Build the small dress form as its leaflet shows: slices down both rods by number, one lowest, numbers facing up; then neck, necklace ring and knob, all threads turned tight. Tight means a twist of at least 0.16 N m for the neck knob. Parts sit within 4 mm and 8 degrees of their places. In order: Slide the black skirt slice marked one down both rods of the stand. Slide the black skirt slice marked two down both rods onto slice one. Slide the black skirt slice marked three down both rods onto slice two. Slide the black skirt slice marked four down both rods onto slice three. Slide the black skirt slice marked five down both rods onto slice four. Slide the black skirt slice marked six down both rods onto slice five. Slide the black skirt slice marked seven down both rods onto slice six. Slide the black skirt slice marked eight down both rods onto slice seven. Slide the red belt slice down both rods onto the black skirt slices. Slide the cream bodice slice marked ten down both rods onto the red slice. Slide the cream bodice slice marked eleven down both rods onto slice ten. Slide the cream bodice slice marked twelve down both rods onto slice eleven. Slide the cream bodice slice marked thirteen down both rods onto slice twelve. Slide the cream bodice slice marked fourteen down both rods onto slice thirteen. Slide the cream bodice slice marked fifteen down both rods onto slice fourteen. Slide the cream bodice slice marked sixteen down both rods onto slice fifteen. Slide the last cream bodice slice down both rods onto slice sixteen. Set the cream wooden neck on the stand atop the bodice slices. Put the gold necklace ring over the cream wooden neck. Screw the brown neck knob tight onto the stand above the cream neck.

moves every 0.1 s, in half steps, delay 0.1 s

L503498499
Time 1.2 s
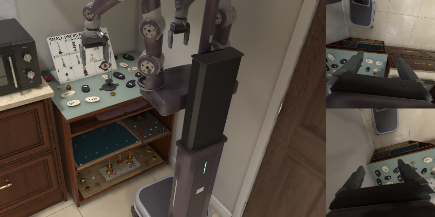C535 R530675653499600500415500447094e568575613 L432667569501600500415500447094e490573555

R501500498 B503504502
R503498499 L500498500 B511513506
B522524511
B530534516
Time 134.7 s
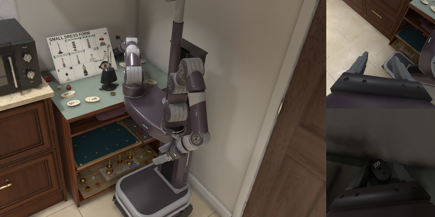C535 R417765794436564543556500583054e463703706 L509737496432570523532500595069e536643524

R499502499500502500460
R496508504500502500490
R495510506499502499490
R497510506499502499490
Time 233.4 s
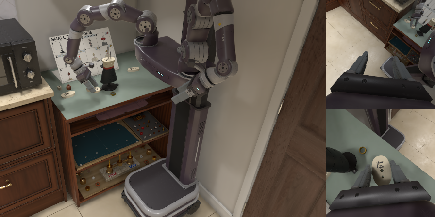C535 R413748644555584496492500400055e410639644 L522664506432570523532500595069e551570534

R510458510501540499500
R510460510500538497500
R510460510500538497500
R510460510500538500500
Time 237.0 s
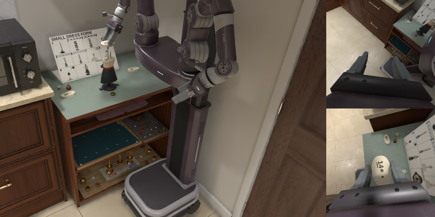C535 R427691681458583465439503580055e465579677 L523664506432570523532500595069e551570534

R500510503
hold
hold
hold
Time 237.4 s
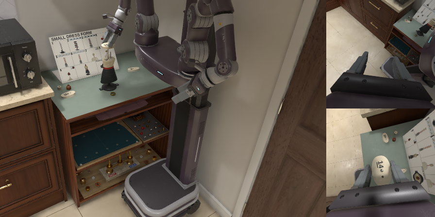C535 R427694682457584466441503581055e464582680 L523664506432570523532500595069e551570534

hold
hold
R499498499
hold
R499498499
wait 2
R500498500494500495500
R499496501487498491500
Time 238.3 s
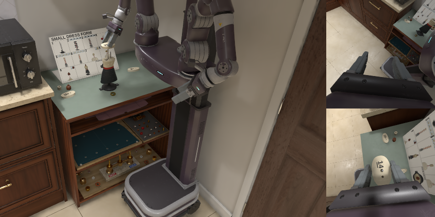C535 R426694682457584466441503581055e464582679 L523664506432570523532500595069e551570534

R499500501490498493500
R499506499
R500510497
R501512499
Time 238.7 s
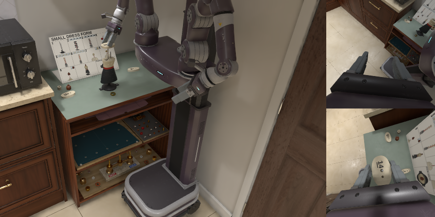C535 R426694682461583460440511580055e463583682 L523664506432570523532500595069e551570534

R501508499
hold
hold
R500512500
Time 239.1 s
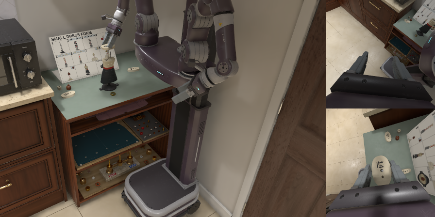C535 R426696682461583460440510580055e462584683 L523664506432570523532500595069e551570534

R500524500
R499534499
R500540497
R501548499
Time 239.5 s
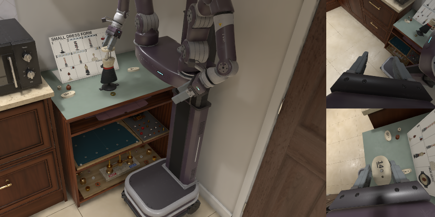C535 R426701682461583460440511580055e460588685 L523664506432570523532500595069e551570534

R501554499
R500548497
R501536499
R501522499
